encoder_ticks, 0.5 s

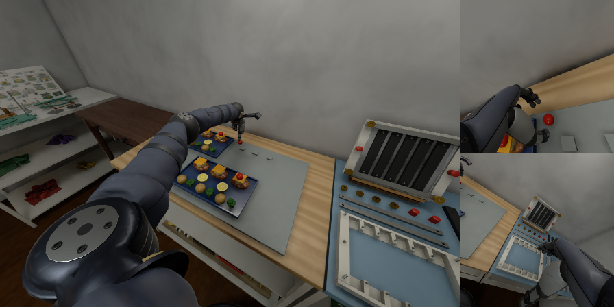R joints 130 51 -73 135 105 -102 86, 334 -152 370, 0 0 -100, 100 0 0, 96, tips 15 -12 123, 21 106 124, 4 106 125, -13 107 122, -28 104 102. L joints 87 41 -104 37 81 -46 36, 731 512 66, 0 -1 -100, -86 -51 0, 54, tips 15 -12 124, 24 -81 126, 6 -81 125, -10 -40 66, -21 -39 60. Torso joints 657. Base. Camera 114 56 559, 59 50 -63, 65 -76 0
3525,2623,1213,3581,3239,888,3026,96,15,-12,123,21,106,124,4,106,125,-13,107,122,-28,104,102,3038,2512,862,2466,2966,1521,2461,54,15,-12,124,24,-81,126,6,-81,125,-10,-40,66,-21,-39,60,657,0,0,2048

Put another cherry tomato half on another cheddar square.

3524,2624,1213,3581,3239,888,3026,96,15,-12,123,21,106,124,4,106,125,-13,107,122,-28,104,102,2988,2489,878,2422,2967,1559,2451,36,15,-21,124,24,-70,126,6,-72,125,-10,-40,66,-21,-39,60,657,0,0,2048
